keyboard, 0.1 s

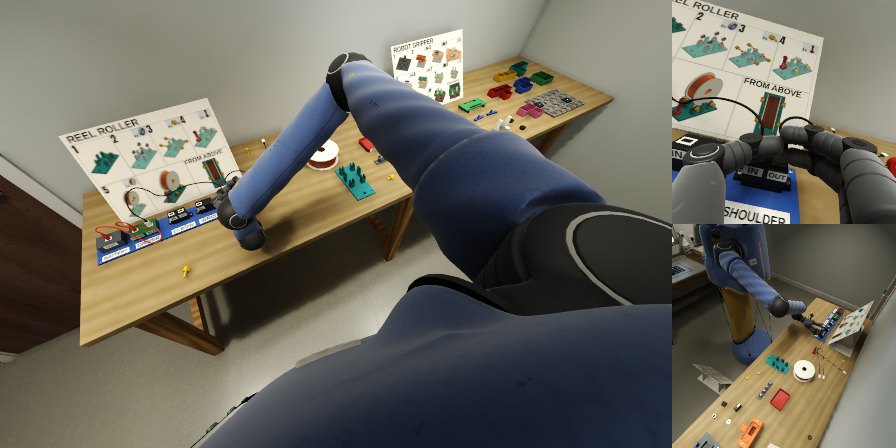R -368 637 610, -49 10 87, 85 -19 50, 0, tips 0 -12 158, 15 5 157, -15 14 162. Base. Camera 1560, 0 82 57, 100 0 0

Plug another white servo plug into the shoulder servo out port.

> a1 f3 q1
